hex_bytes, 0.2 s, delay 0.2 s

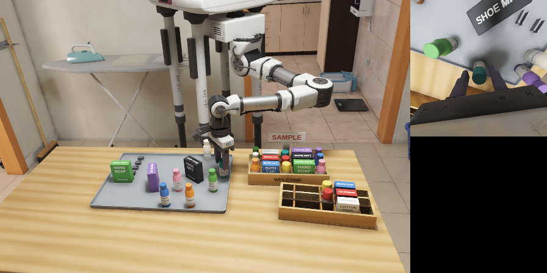R 9 693 1039, 0 100 -1, -44 1 90, 46. Base. Camera 759, -4 49 87, 100 7 0

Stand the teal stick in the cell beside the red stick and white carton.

800800800800800800D26800800800
